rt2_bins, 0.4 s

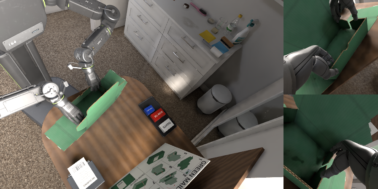R 500 -106 77, 5 1 -100, 100 5 5, 68, tips 11 -1 105, 17 79 105, 3 80 105, -10 81 102, -23 80 90. L 441 68 67, -10 3 -99, -93 35 10, 20, tips 15 -18 104, 18 -52 106, 4 -50 103, -11 -50 103, -24 -53 92. Base. Camera 797 -266 888, -11 51 -86, 81 54 22

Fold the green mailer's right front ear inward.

0 128 128 128 128 128 128 56 127 126 127 128 130 128 128 129 128 128 128 128 128 128 128 133 154 154 118 110 79 121 127 128 129 128 125 130 128 121 129 128 124 128 129 123 127 128 128 128
